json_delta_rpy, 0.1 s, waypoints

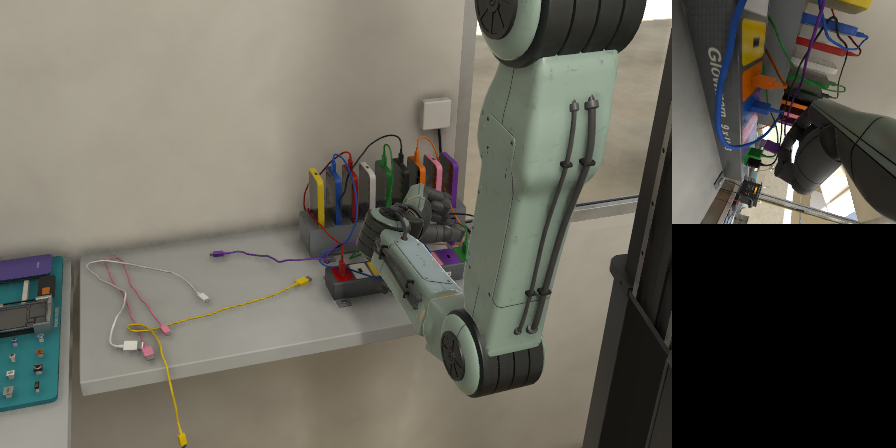R 38 -561 945, -87 -33 -37, 31 -94 11, 0, tips 23 49 129, 25 63 131, 8 54 75, -14 51 67. Camera 285 672 1612, -2 -88 -47, -100 2 -1

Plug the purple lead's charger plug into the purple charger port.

{"arm": {"position": {"x": -0.1, "y": -0.1, "z": -5.1}, "rotation": {"roll": -0.1, "pitch": -0.3, "yaw": 0.0}, "thumb": {"thumb_x": 3.0, "thumb_y": 18.9, "thumb_z": -11.9}, "index": {"index_x": 4.0, "index_y": -18.0, "index_z": -12.9}, "middle": {"middle_x": 0.0, "middle_y": 1.2, "middle_z": -3.1}, "ring": {"ring_x": 0.0, "ring_y": 1.0, "ring_z": -2.0}}}
